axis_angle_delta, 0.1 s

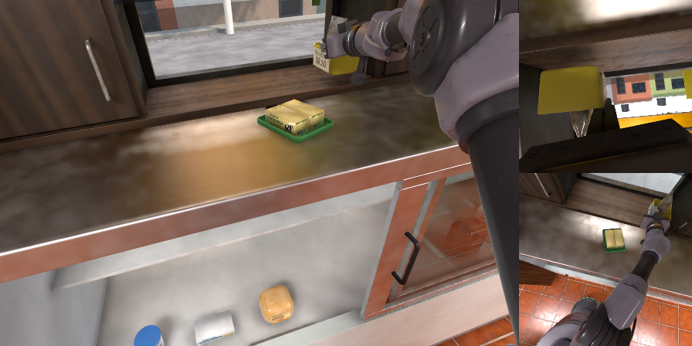R 409 -760 1357, 66 -71 -24, 71 70 -11, 2. Camera 173 43 1525, 42 -70 -58, -88 -47 -6

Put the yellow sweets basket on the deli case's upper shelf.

position: -1.3 3.0 0.3; rotation: 0.00 0.00 -1.00 1.0; gripper: 0.0
